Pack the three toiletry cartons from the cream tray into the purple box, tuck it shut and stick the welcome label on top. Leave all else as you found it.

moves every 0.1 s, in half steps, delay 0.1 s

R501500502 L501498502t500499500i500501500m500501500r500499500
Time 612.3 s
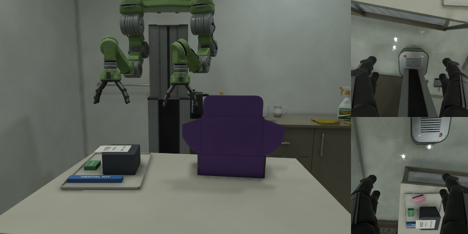C510 R421530552500600500600500499126t518426647i518574647m482574647r482426647e435493624 L502534552500600500400500501126t518574647i518426647m482426647r482574647e532487621

R499498498500494500500t500506500i500494500m500494500r500506500 L508496500500496500500t500494500i500506500m500506500r500494500
R498498492500488500500t500512500i500489500m500489500r500511500e498488492 L519494495500488500500t500488500i500512500m500512500r500488500
R493498481499476498500t500511500i500489500m500489500r500511500e496480485 L539492489500478500500t500489500i500511500m500511500r500489500
R490496470499464498500t500509499i500490499m500490499r500510499e493476473 L555488483500468500500t500491500i500511500m500511500r500489500
R486494464499456498500t500506500i500489500m500489500r500511500e491480465 L565484478500460500500t500494500i500511500m500511500r500489500
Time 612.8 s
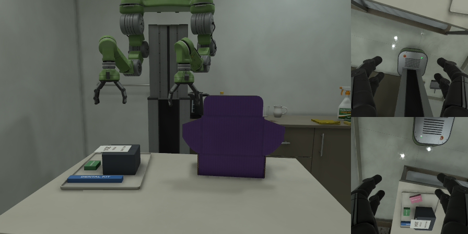C510 R420530550500600500600500509110t518437647i518563647m482563647r482437647e434491622 L506533551500600500400500492110t518563647i518437647m482437647r482563647e532486621

R484492463498456499500t500505500i500489500m500489500r500511500e490482463 L568482477499458498500t500495500i500511500m500511500r500489500
R480492464498456499500t500505500i500488500m500488500r500512500 L568484477499458498500t500495500i500504500m500504500r500496500
R478490467498454499500t500507500i500496500m500496500r500504500 L570484477499458498500t500493500i500504500m500504500r500496500e504506482
R477488469498454499500t500508500i500496500m500496500r500504500 L570482477500458500500t500496500i500501500m500501500r500499500e504510478
R478488471499456498500t500508500i500497500m500497500r500503500 L569482479500458500500t500494500i500517499m500517499r500483499
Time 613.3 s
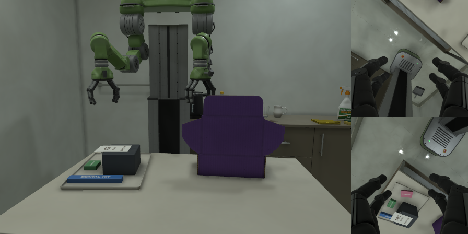C510 R414528539502600501585498553084t518448647i518548647m482548647r482452647e431485612 L526529544500600500413500451087t518552647i518449647m482449647r482551647e533485618

R475486469498456499500t500501501i500490500m500490500r500509500 L568482477499458498500t500501500i500502500m500502500r500498500
R475488469497456497500t500514499i500472496m500472496r500528496 L570484477499458498500t500499500i500503500m500503500r500497500
R474486472497456497500t500502500i500501500m500501500r500500499 L570484477499458498500t500499500i500494500m500494500r500506500
R474486472498454499500t500500499i500509500m500509500r500492500 L570482477499458498500
R474486472496454499500i500514501m500514501 L568482477499458498500
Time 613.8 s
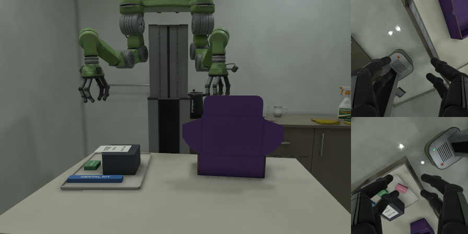C510 R408525530505600501555496583061t518458647i518535646m482535646r482465646e427480602 L546524537500600500439500420079t518549647i518454647m482454647r482546647e536485611

R474486472495456497500 L569482479499458498500
R472486472498456499500 L571482479500456500500
R472486474498454499500 L570482477500458500500
R474486474495454497500 L568484477499460498500e526480466
R474486472495456497500 L565484480499460498500e525474470
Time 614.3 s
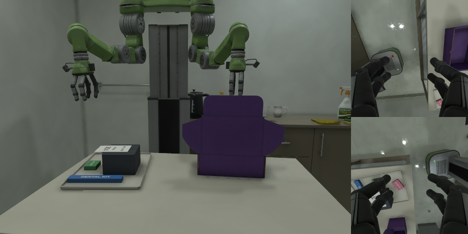C510 R400522522507600502515497599073t518455646i518544647m482544647r482456646e423474593 L565520530499600501476500403080t518548647i518452647m482452647r482548647e542481601

R477486477496464499500 L553484483499466498500e522478473
R484492486498474499500 L541490489499476498500
R490494494498484499500 L524494496498486499500
R496496501498494501500 L508496500
hold
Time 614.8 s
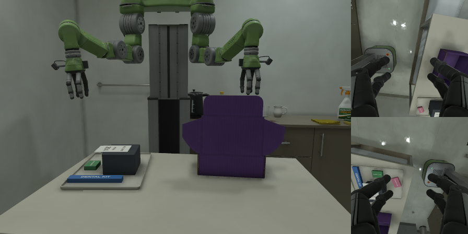C510 R396520516508600501488500599073t518455646i518544647m482544647r482456646e419469587 L576517527500600500499500400080t518548647i518452647m482452647r482548647e548477595

L499498502500500500500
hold
hold
hold
hold
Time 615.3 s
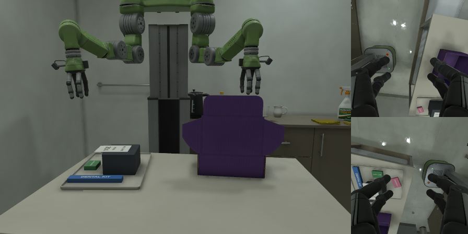C510 R396520517508600501489500599073t518455646i518544647m482544647r482456646e419469587 L576517527500600500499500400080t518548647i518452647m482452647r482548647e548477595

L499498504
R501498504
L501498504
L501498504
R501498502
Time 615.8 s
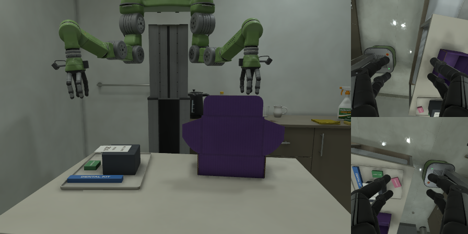C510 R396520517508600501489500599073t518455646i518544647m482544647r482456646e419469587 L576517527500600500499500400080t518548647i518452647m482452647r482548647e548477595

hold
B506504498
B515511495
B524519492
B532525489
B540531487
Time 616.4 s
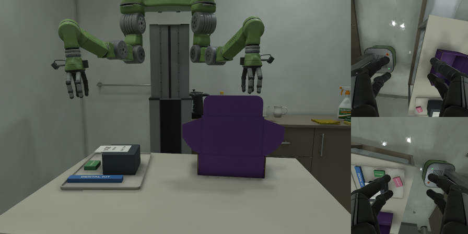C510 R397519514508600500490500600073t518455646i518544647m482544647r482456646e422469582 L577516521501600499498499400080t518548647i518452647m482452647r482548647e551477589

B545535486
B549537484
B550538483
B550537483
B547535485
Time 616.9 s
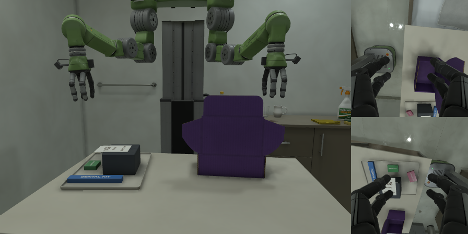C510 R409520494508600501495500600073t518455646i518544647m482544647r482456646e437469561 L589517493500600500493500400080t518548647i518452647m482452647r482548647e566477560

B543532486
B537529488
B529523490
B521516493
B512509496
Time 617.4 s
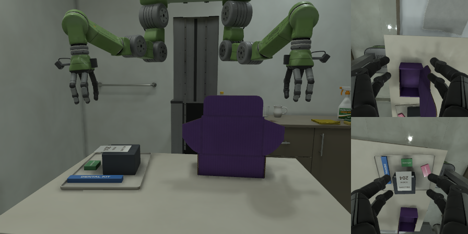C510 R418520474508600500500500600073t518455646i518544647m482544647r482456646e449469542 L598517464500600500488500401080t518548647i518452647m482452647r482548647e578477534

hold
hold
hold
hold
hold
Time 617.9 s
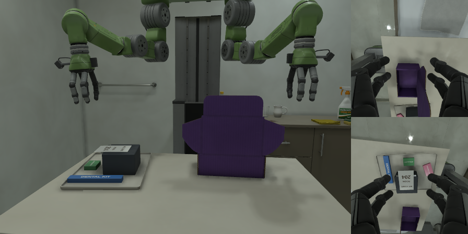C510 R418519472508600500501500600073t518455646i518544647m482544647r482456646e451469539 L598517460500600500487500401080t518548647i518452647m482452647r482548647e579477531

hold
hold
hold
hold
hold
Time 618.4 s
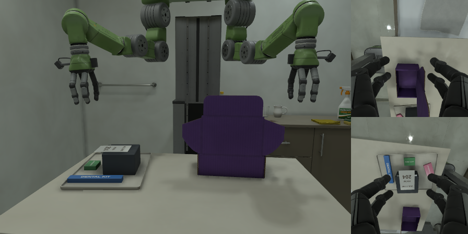C510 R419520471508600500501500600073t518455646i518544647m482544647r482456646e451469538 L599517458500600500487500401080t518548647i518452647m482452647r482548647e579477530

R499500504 L499500504
R500512500e499512496 L500512500e501512496
R502526499e499526496 L502526499e501526496
R502538499e499538498 L500540500e499538498
R501548502e499546498 L501548502e499546498
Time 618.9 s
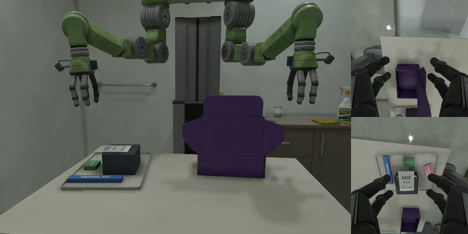C510 R419523472508600500501500600073t518455646i518544647m482544647r482456646e451472538 L599520459500600500487500401080t518548647i518452647m482452647r482548647e579480530

R501550504e499550498 L501550504e499550498
R499546504e499548498 L501546504e499548498
R499544502e499544498 L501544502e499546498
R501540502e499542496 L501542502e499544498
R502540501e499542498 L501540502e499542498
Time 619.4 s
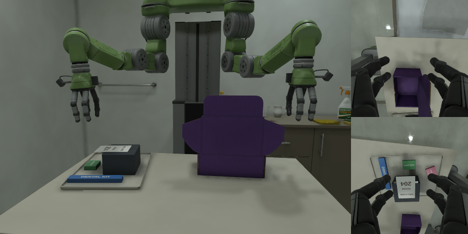C510 R419536472508600500501500600073t518455646i518544647m482544647r482456646e451485539 L599533459500600500487500401080t518548647i518452647m482452647r482548647e579493530

R501540502e499542498 L501540502e499540498
R501540502e499540498 L501540502e499540498
R501536502e499538498 L501538502e499540498
R501532502e499536498 L501532502e501538498
R501522502e497532497 L501522504e501530496
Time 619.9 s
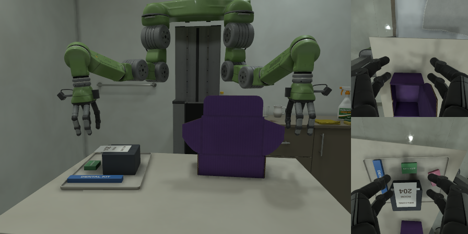C510 R419547471508600500501500600073t518455646i518544647m482544647r482456646e451496539 L599545459500600500487500401080t518548647i518452647m482452647r482548647e579504530

R501510502e499516496 Le501516496
L499502502
hold
R501500504 L501500502
hold
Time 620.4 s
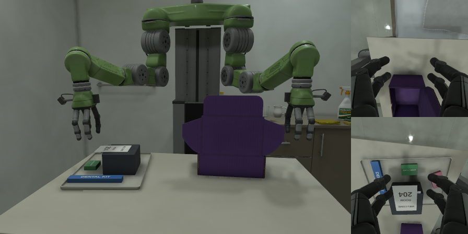C510 R419550471508600500501500600073t518455646i518544647m482544647r482456646e451500538 L599548459500600500487500401080t518548647i518452647m482452647r482548647e579508530

R501502502
R499514502
R499528502
R497548503
R496562501
